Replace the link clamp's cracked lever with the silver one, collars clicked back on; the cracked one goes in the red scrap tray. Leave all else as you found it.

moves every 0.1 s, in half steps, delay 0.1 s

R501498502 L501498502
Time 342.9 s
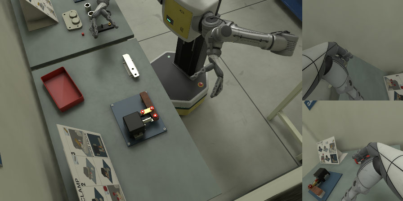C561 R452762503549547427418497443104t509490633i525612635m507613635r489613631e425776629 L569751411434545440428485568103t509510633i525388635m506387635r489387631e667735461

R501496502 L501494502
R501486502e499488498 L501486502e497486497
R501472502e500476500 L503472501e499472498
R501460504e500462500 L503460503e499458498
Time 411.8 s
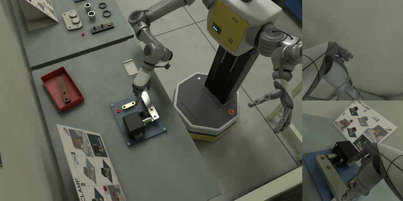C561 R501790420501599485445487417064t510497634i517607636m507547581r489543571e495772531 L610710353428545447435485574103t509510633i525388635m506387635r489387631e713694394

R477502499504472513500t502510499i500490500
R475502500504470513500t502510495i500490497
R472502499504468513500t502509492i499490493
R472502499505466515500t503509490i500490491
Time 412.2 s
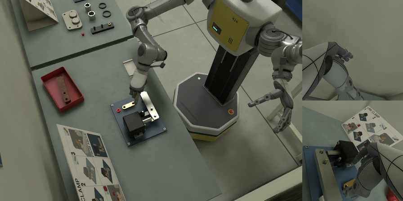C561 R496791419494599488465486407043t512511631i517593634m507547581r489543571e493768534 L610710353428545447435485574103t509510633i525388635m506387635r489387631e713694394

R473502501505466515500t502509493i500491491
R473504501504468513500t502510496i501491494
R473506501503468514500t502508498i501491497e487468506
R475508500503468514500t499502502i500496500m500500498r500500499
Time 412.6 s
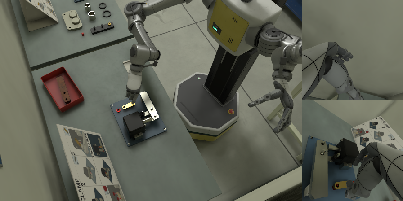C561 R490792419486598489489488401025t515522623i517580624m507547581r489543571e490761536 L610710353428545447435485574103t509510633i525388635m506387635r489387631e713694394

R475508502505468515500t499492503i500499500m499500500r500501500
R479512501505468515500t499495499i500499500
R481516500505468515500t500500498m500500501r500500501
R482520502504468513500
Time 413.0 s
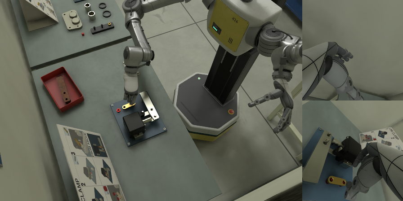C561 R484795418477597488517492402026t515519623i517576624m506547580r489544571e487754536 L610710353428545447435485574103t509510633i525388635m506387635r489387631e713694394

R486526503504468513500t501504499
R491530503504470513500i500498499
R496530501504476511500t501511497i502489496m500500498r500500497
R501526502503482508500t500501500i500500501m499500500r500500499
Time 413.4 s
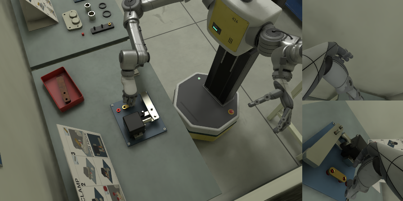C561 R482800418471595486536498407021t515523622i517575623m507547580r489543572e487752535 L610710353428545447435485574103t509510633i525388635m506387635r489387631e713694394

R501516504501488504500t500500501i500501501m499500500
R501506504t500498502i499506502m500500501r500500501
Rr500500501
Rt500501500
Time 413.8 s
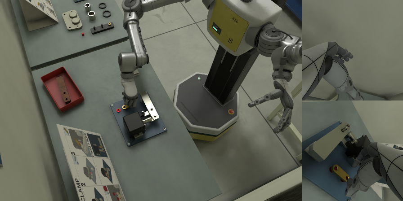C561 R482803418470594485543499410019t516525622i518575624m506547580r489543571e487752535 L610710353428545447435485574103t509510633i525388635m506387635r489387631e713694394

hold
R501508504
R503524503500498500500
R504536505
R501536504500498500500
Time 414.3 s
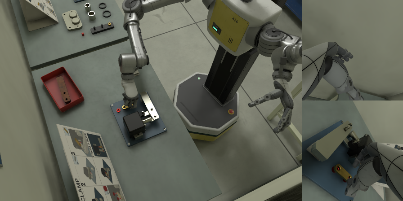C561 R482807418470594485544500410019t516526622i517575624m507547580r489543571e487754535 L610710353428545447435485574103t509510633i525388635m506387635r489387631e713694394

R501532502
R501526502
R501518504t500504500i500496500
R501510504t501505500i500495500
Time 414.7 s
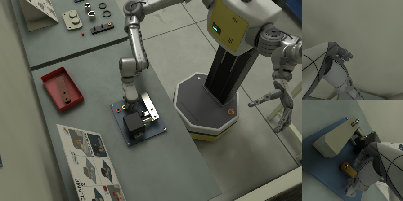C561 R482814418470594485544500410019t516526622i517575624m507547580r489543571e489758534 L610710353428545447435485574103t509510633i525388635m506387635r489387631e713694394

Rt501505500i501495500
Rt501505500i501495500
Rt501505500i501495500
Rt501505500i500495500
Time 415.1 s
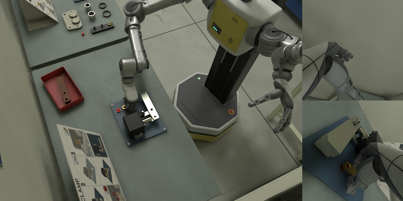C561 R482815418470594485544500410009t517533623i518569624m507547580r489543571e489759534 L610710353428545447435485574103t509510633i525388635m506387635r489387631e713694394

Rt500505499i500495498
Rt501514495i502486493m500500497r500500497
Rt503523490i505477487
Rt503526488i505475485m500500496r500500497
R501488502t503527489m500500497r500500497
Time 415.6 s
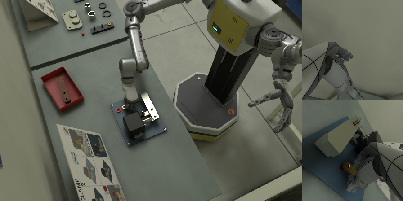C561 R482815418470594485544500410005t517535622i518567623m507547577r489543568e489759534 L610710353428545447435485574103t509510633i525388635m506387635r489387631e713694394

R501474502t502526489m500500497r500500497
R501452502t502526490m500500497r500500497
R501432504t502525490i504475486m500500497r500501497
R514420497t503525489m500500497r500501497
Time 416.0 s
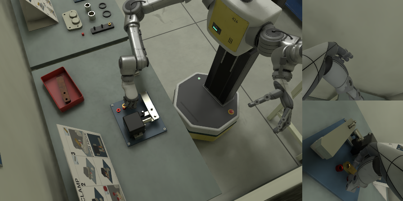C561 R482808418470594485544500410005t517536622i520567623m507547573r489544565e488756535 L610710353428545447435485574103t509510633i525388635m506387635r489387631e713694394

R533416485t502526489m500500497r500501497
R557432470500502500500t503526489m500500497r500501497
R581458458t502525489m500501497e507486447
R590486453500504500500t502525489r500501499
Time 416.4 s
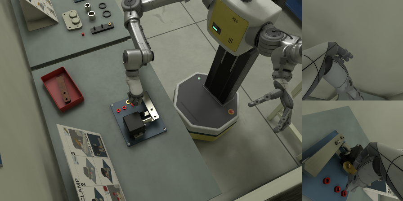C561 R493793412470594485543500410005t517536622i518567623m507547569r489545561e487748529 L610710354429545447435485574103t509510633i525388635m506387635r489387631e713694394

R586504456500504500500t502525489m500501499r500501499
R565516467t502525490m500501499
R537526483t502525490
R514526497t502525490
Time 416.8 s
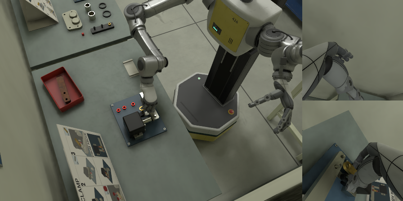C561 R506795405469594486541500409006t517536621i518567623m507548568r489546560e490751521 L610710353428545447435484574103t509510633i525388635m506387635r489387631e713694394

R503514503t502526489
Rt502526489
Rt502525489
Rt502525489
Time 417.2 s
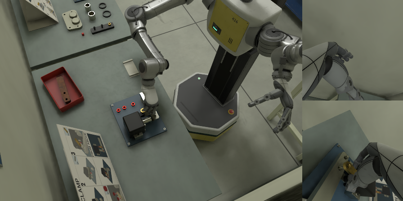C561 R507798405469594486542500409006t517536622i518567623m507549567r489546560e491754520 L610710354428545447435485574103t509510633i525388635m506387635r489387631e713694394

R501500504t502525490
R499506504500502500500t502525490
R499510504t502525490
R501512504t502526489
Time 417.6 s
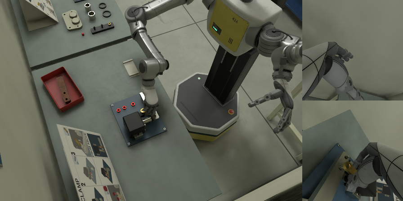C561 R507799405469594486541500409006t517536622i518567623m507549567r489546560e491755520 L610710353428545447435485574103t509510633i525388635m506387635r489387631e713694394

R501512504t502526489
R501514502t502525490
R501516502t502525489
R501514504t502525489
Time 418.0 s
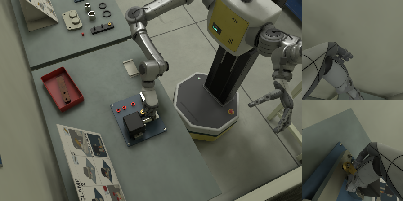C561 R507802405469594486541500409006t517536622i518567623m507549567r489546560e492757520 L610710353428545447435485574103t509510633i525388635m506387635r489387631e713694394

R501510504t502525489
Rt502525490
Rt502525490
Rt502525490
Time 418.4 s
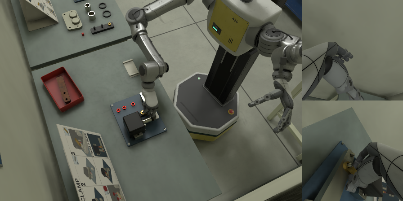C561 R507804405469594486541500409006t517536621i518567623m507549567r489546560e492758520 L610710354428545447435485574103t509510633i525388635m506387635r489387631e713694394

Rt502525490
Rt501513496i503486494
Rt500501500i500499500
R501498504t500499500i499500500
Ri499500500
R499498503t500500499i500500499
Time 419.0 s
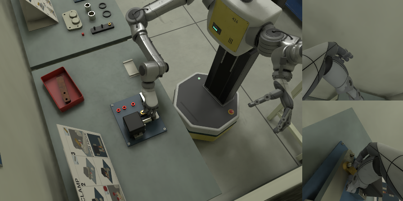C561 R507804405469594486541500409009t517534622i518569624m507549567r489546560e492758520 L610710353428545447435485574103t509510633i525388635m506387635r489387631e713694394

Rt500499499i500501499
Rt499496500i499504500m500500501r500500501
Rt499493500i499506500m500499506r500498505
R501488504r500499506
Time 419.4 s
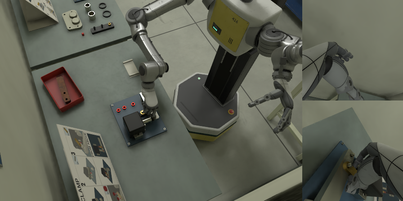C561 R506804405469594486541500409011t517532621i518570623m507549568r489546560e492758520 L610710353428545447435485574103t509510633i525388635m506387635r489387631e713694394

R501474504t500497501i500502500m500500506r500499506
R497456505t500500501i500499500m500500506r500499506
R492442509m500500506r500499505
R475446525t500501500m500499505
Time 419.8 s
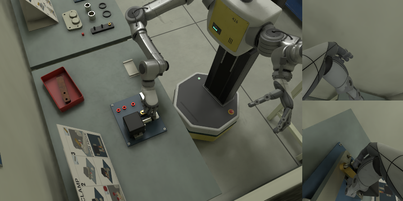C561 R506798405469594486541500409018t516527622i517574623m507548577r489544569e491753521 L610710353428545447435485574103t509510633i525388635m506387635r489387631e713694394

R452468546
R432494561498500501500
R428514567499498503500
R441534556
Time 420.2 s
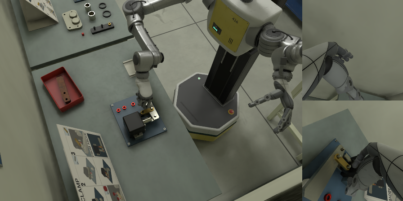C561 R495793414469594485541499409017t516528622i517574623m507547580r489544571e487750533 L610710354428545447435485574103t509510633i525388635m506387635r489387631e713694394

R460554537
R481560519
R492548509e506520504
R499528504
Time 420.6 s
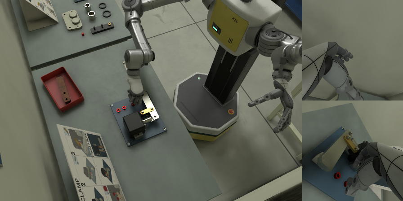C561 R488803421468594485542500409017t516528622i517574623m507547580r489544571e487754538 L610710354428545447435485574103t509510633i525388635m506387635r489387631e713694394

R501512504
hold
hold
hold
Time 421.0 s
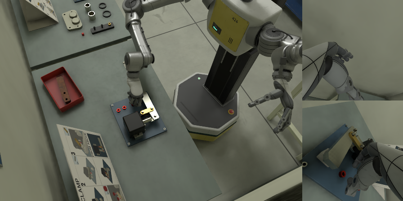C561 R488807421468594485542500409017t516528622i517574623m507547580r489544571e487756538 L610710353428545447435485574103t509510633i525388635m506387635r489387631e713694394

hold
hold
R501496502
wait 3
R501514502
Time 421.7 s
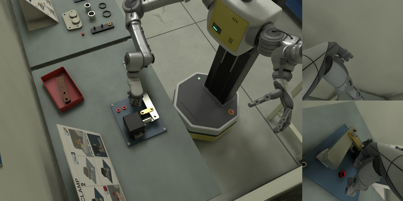C561 R488806421468594485542500409017t516528622i517574623m507547580r489544571e487756538 L610710353428545447435485574103t509510633i525388635m506387635r489387631e713694394

R501528504
R501534504
R501530504
R501526504
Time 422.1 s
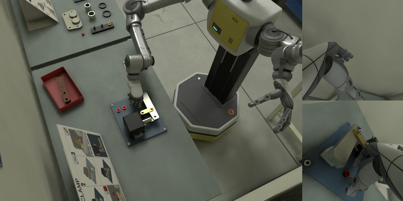C561 R488812421468594485542500409017t516528622i517574623m507547580r489544571e488758538 L610710353428545447435485574103t509510633i525388635m506387635r489387631e713694394

R501520504t500502500i500499500
R501512504t501505500i501495500
R501506502t501505500
Rt501505500i501495500
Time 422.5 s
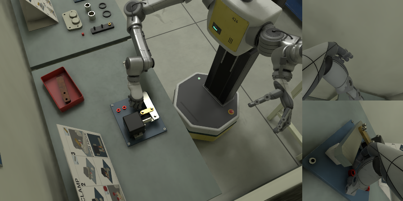C561 R488816421468594485542500409011t517531622i518570623m507547580r489544571e489761538 L610710353428545447435485574103t509510633i525388635m506387635r489387631e713694394

Rt501505500i500496500
R499500504t501505500i500496500
Rt501505500i500496500
Rt500503499i500497499
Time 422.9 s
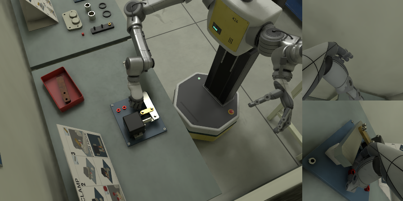C561 R488816421468594485542500409005t517536623i518568624m507547580r489544571e489761538 L610710353428545447435485574103t509510633i525388635m506387635r489387631e713694394

Rt501510496i502490495m500500497r500500498
Rt501517493i503483492r500500497
R501498502t501516494i503484493m500500496r500500497
R501482502t500509497i501491497m500500497r500500497
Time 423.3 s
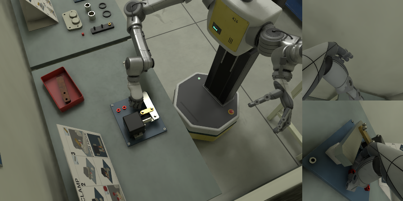C561 R488816421468594485542500409003t518537622i519566622m507547577r489544569e489761538 L610710353428545447435485574103t509510633i525388635m506387635r489387631e713694394

R501464502t500507498i501494498m500500497r500500497
R501442502t500507498m500500497r500500497
R503426501t500507498i501493497m500500497r500501497
R508414491t500508497i501492496m500500497r500501497
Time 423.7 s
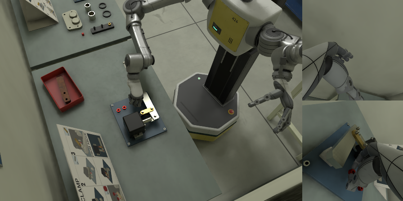C561 R488808421468593485542500409004t517537622i518567623m507547574r489544565e488758538 L610710353428545447435485574103t509510633i525388635m506387635r489387631e713694394

R518414477t500507498i501493497m500500497r500501497
R535436454t500507498m500500497r500501497
R548464435t500507498m500501497
R551488428t500508497i501492497r500501499
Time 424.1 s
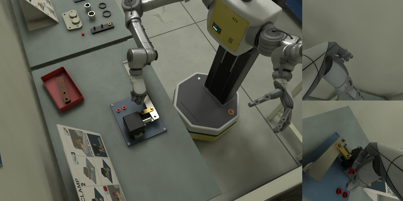C561 R494793412468594485542500409004t517537622i518566623m507547569r489546561e488749528 L610710354429545446435485574103t509510633i525388635m506387635r489387631e713694394

R544502437t500507497i501493497m500501499
R530516463t500509497i501491496m500501499
R514522487t500511496i502489495
R506516498t500510497i502490496
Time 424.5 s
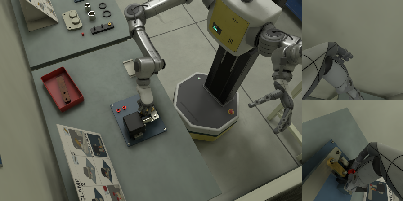C561 R501795403468594486541500409004t517537622i518566623m507548568r489546560e491751519 L610710353429545447435484574103t509510633i525388635m506387635r489387631e713694394

R501504502t500507498i501493497
Rt500507498
Rt500507498
R501500502t500507497
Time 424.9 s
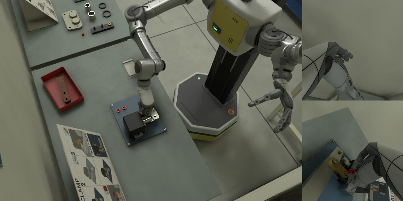C561 R501796402468594485542500409005t517537622i518566623m507549568r489546560e491752518 L610710354428545447435485574103t509510633i525388635m506387635r489387631e713694394

R501506502t500507497
R499514503t500507498
R499518503t500507498
R501516504t500507498
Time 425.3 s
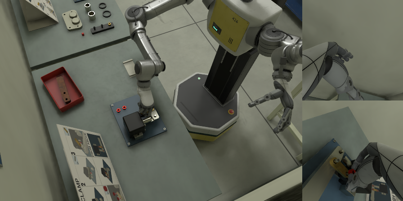C561 R501798402468594485542500409005t517537622i518566623m507549568r489546560e492753518 L610710353428545447435485574103t509510633i525388635m506387635r489387631e713694394

R501508504t500507498
Rt500507498
Rt500507498
Rt500507498
Rt500506498i501495498
Rt500502499i500498499
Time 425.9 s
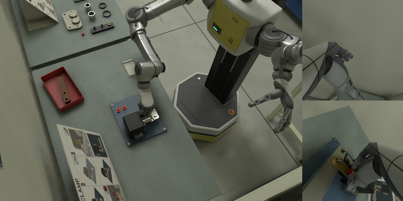C561 R501800402468594485542500409005t517537622i518566623m507549568r489546560e492755519 L610710353428545447435485574103t509510633i525388635m506387635r489387631e713694394

Rt500499500i500501500e499492496
hold
Rt500499500i500501500
Rt500499500
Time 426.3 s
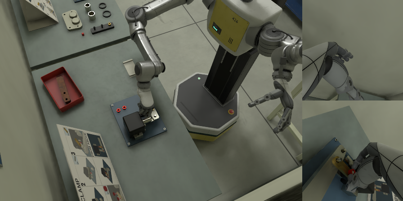C561 R501800402468594485542500409007t517535622i518568623m507549568r489546560e492754519 L610710353428545447435485574103t509510633i525388635m506387635r489387631e713694394

R501496502t500498500i500502500
R501490502
R501484502i500501500m500500501
Rt500499500m500499506r500498505
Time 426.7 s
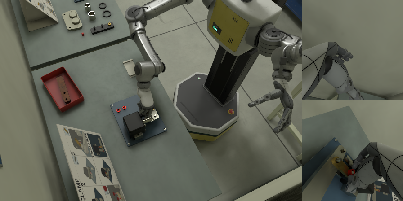C561 R501800402468594485542500409010t517533622i518569623m507549568r489546560e492754518 L610710353428545447435485574103t509510633i525388635m506387635r489387631e713694394

Rt500499500r500499506
Rt500499500m500500506r500499506
Rt501503500i500498500m500499508r500499507
Rt501504500i500496500
